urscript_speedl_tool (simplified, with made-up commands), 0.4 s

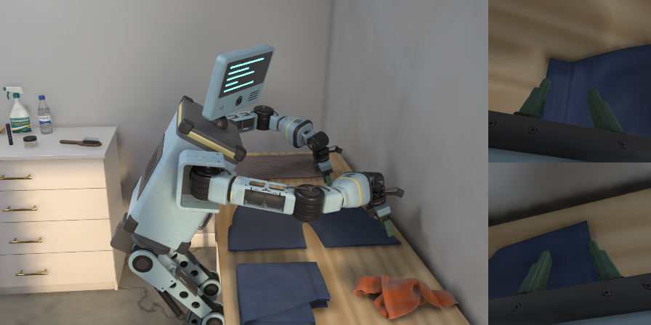R 537 902 1556, 39 92 2, 10 -2 -99, 56. L 384 902 1943, 29 96 4, 10 1 -99, 56. Base. Camera 1772, 1 38 92, 100 -1 0

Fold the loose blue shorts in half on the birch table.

right: speedl(in_tool([0.007, -0.002, 0.052, 0.00, 0.00, 0.00]), a=5)
right: rq_move(125)
left: speedl(in_tool([0.003, 0.004, 0.054, 0.00, 0.00, 0.00]), a=5)
left: rq_move(125)
set_base([0.000, 0.000, 0.000])
